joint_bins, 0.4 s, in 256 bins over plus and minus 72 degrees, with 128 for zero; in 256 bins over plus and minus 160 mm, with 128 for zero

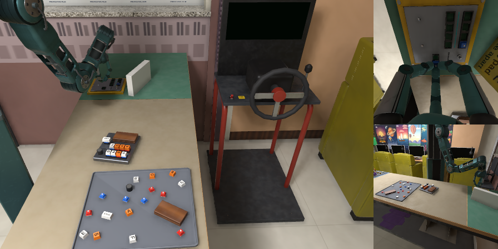R joints -34 20 100 41 -106 118, 379 285 871, 0 0 -100, 40 -92 0, 5, tips 0 -14 152, 12 7 152, -4 2 152. Torso joints 673. Base. Camera -61 -949 1495, 50 64 -58, 79 -62 1

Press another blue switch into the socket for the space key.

128 128 129 128 127 129 0 128 128 128 128 128 128 128 128 128 115 128 128 128
